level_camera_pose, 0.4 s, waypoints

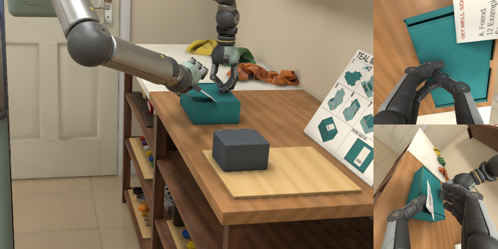R 36 456 1813, 19 23 95, 56 -82 9, 31, tips 0 -26 144, 23 22 147, 0 23 146, -23 22 146. L 148 517 1948, 1 100 0, -99 1 11, 0, tips 0 1 142, 23 7 141, 0 -10 145, -23 6 141. Base. Camera 1489, 2 32 95, 100 -5 0
R509614703519523595556418509031t500500500i500500500m500500500r500500500 L537629737501600500401501511000t500500500i500500500m500500500r500500500 B500500500

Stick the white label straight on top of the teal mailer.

R511612683518523596556418509031t500500501 L536632737500600499401500511000t500503500i500490504m500504501r500490504
